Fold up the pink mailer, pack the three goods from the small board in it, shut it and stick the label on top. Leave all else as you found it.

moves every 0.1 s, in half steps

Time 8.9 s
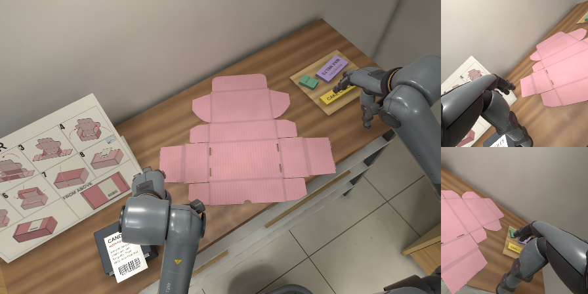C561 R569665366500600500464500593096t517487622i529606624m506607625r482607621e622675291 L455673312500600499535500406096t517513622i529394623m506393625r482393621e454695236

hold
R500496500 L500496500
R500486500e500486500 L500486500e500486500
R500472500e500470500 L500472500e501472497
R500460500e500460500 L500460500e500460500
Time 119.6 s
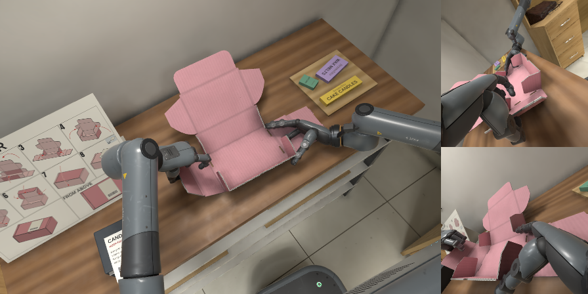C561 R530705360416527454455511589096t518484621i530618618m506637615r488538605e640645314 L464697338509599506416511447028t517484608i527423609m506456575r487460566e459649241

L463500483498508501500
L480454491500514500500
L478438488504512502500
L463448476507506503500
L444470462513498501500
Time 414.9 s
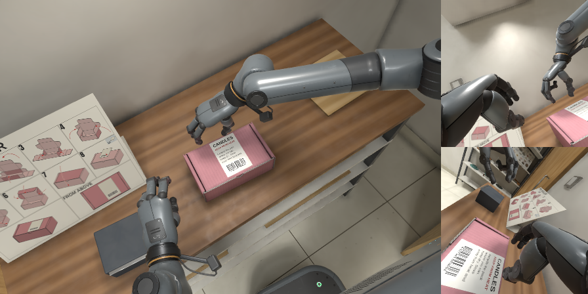C561 R482682360487599500404488473059t516509623i527585625m506585625r487540566e592614348 L457667312493569572532570436037t516480624i526426625m506426625r487460567e465626176

R566452514501524497500m500509500e579456518 Lt500515500i501485500m500485500
R583462518501528497500e588466510
R588470522501530497500 Lm500495500
R590472521501532497500
R591472522500532496500
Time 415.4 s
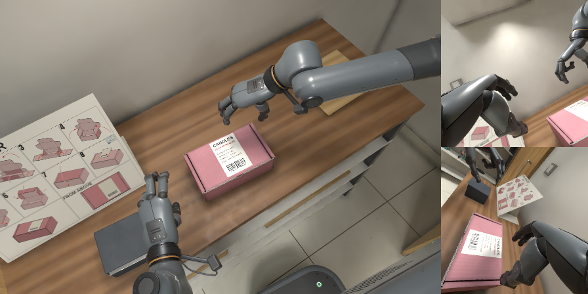C561 R505672365491599505400491501073t516502623i528591625m506591624r487540566e617605349 L458667312493569572532570436062t516492624i527414625m506414625r487460567e465626176

R591470522500532496500
R590472521501532497500
R591472522502534496500
R582474521501530494500
R551484512501518497500
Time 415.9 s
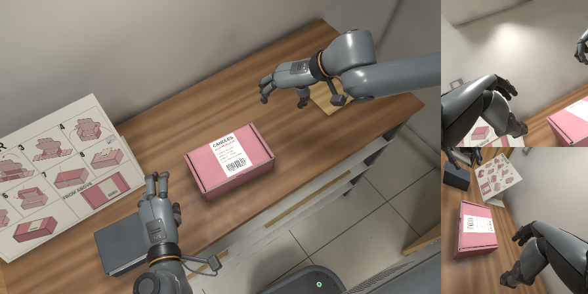C561 R529665372496600508405493530073t516502623i528591625m506591624r487540566e639600342 L458667312493569572532570436062t516492624i527414625m506414625r487460567e465626176

hold
hold
hold
hold
hold
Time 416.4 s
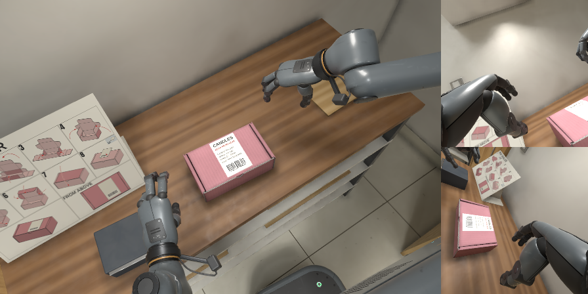C561 R529665372496600508405494531073t516502623i528591625m506591624r487540566e640599341 L457667312493569572532570436062t516492624i527414625m506414625r487460567e465626176

R502498499 L503498498
hold
hold
R500500500
hold
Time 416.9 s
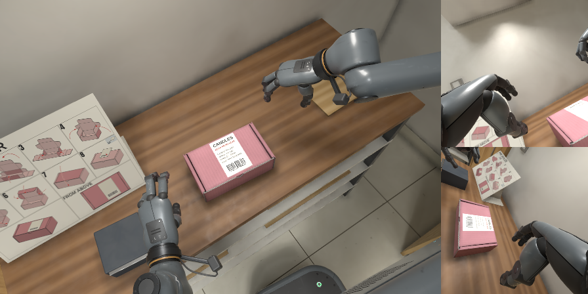C561 R530664372496600508405494531073t516502623i528591625m506591624r487540566e641599341 L458667312493569572532570436062t516492624i527414625m506414625r487460567e465626176

hold
hold
hold
hold
hold
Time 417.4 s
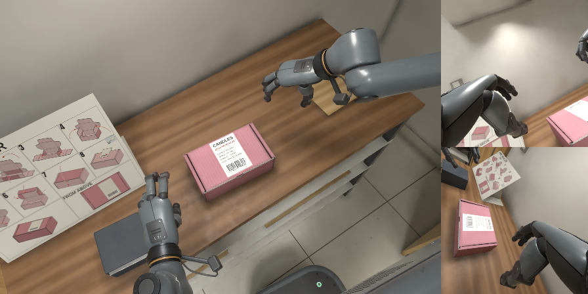C561 R530664372496600508405494531073t516502623i528591625m506591624r487540566e641599341 L458667312493569572532570436062t516492624i527414625m506414625r487460567e465626176

done
